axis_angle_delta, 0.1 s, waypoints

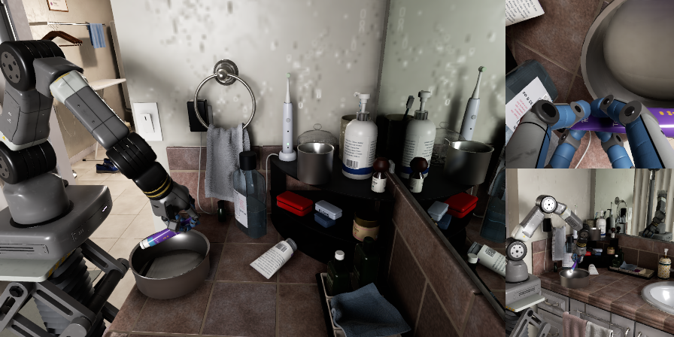R 439 -65 992, 24 40 -88, -92 38 -8, 7, tips 0 -8 122, 9 0 123, 0 12 123, -9 0 123. Camera 654 -665 1389, -10 91 -40, 100 9 -4

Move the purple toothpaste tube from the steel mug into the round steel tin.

position: -1.2 -0.1 -0.9; rotation: -0.33 0.83 0.44 3.4; gripper: 0.0; thumb: 0.0 0.9 -0.5; index: -1.5 -0.2 -0.9; middle: 0.0 -1.1 -0.6; ring: 1.5 -0.2 -0.9
